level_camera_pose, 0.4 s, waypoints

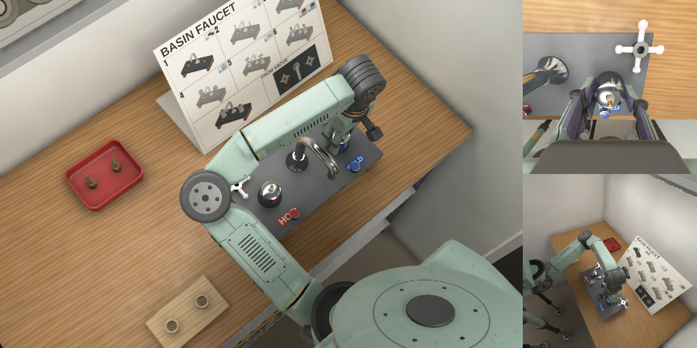R 234 1216 596, 0 100 0, 77 0 64, 45. Base. Camera 1328, 4 92 38, 100 -5 0
R559804399500600500577500564045 B500500500

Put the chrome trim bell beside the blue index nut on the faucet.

R559806399500600500577500563035 B499500500
